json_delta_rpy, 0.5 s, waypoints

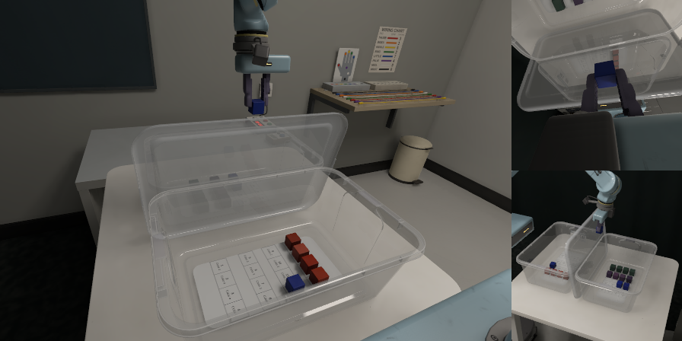R 602 87 298, -12 0 -99, 0 -100 0, 25. Base. Camera 100 298 441, 79 -37 -49, -39 -92 6

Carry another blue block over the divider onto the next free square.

{"arm": {"position": {"x": 78.5, "y": -3.1, "z": -177.0}, "rotation": {"roll": 0.0, "pitch": -0.4, "yaw": -0.1}, "grip": 0.00}}
